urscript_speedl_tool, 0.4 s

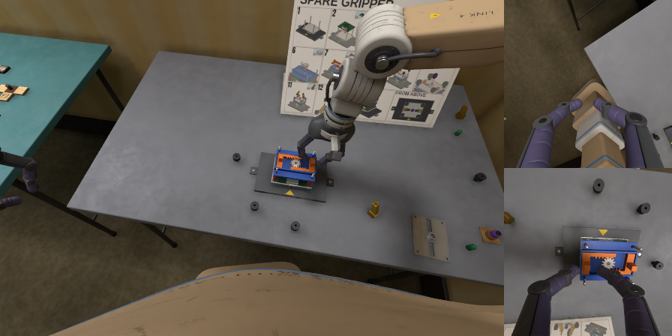R 159 508 322, -8 100 0, -98 -8 16, 27, tips 0 -22 148, 0 22 148. L -422 406 180, 0 100 -1, 63 0 78, 16, tips 0 17 146, 0 -16 146. Base. Head -5 60. Camera 622, 0 87 50, 100 0 0

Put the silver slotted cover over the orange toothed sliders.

speedl(in_tool([0.000, 0.000, 0.000, 0.00, 0.00, 0.00]), a=5) # right
rq_move(0) # right
set_thumb([0.000, -0.100, -0.012]) # right
set_index([0.000, 0.098, -0.009]) # right
speedl(in_tool([0.000, 0.000, 0.000, 0.00, 0.00, 0.00]), a=5) # left
rq_move(222) # left
set_thumb([0.000, 0.000, 0.000]) # left
set_index([0.000, 0.000, 0.000]) # left
set_base([0.000, 0.000, 0.000])
set_head([0.00, 0.00])
